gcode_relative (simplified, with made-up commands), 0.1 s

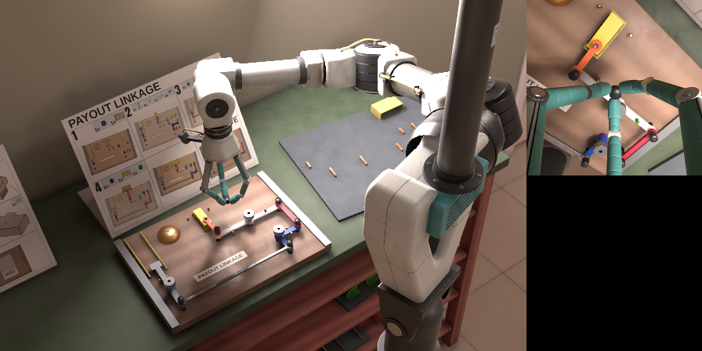R 534 -65 100, -1 0 -100, -11 -99 0, 10, tips 0 -10 199, 11 6 199, -10 6 199. Base. Camera -389 808 1395, 49 -53 -70, -76 -65 -4

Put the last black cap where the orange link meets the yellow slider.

G91 G1 X5.8 Y7.9 Z-6.9 A0.2 B0.0 C0.8 S0.0
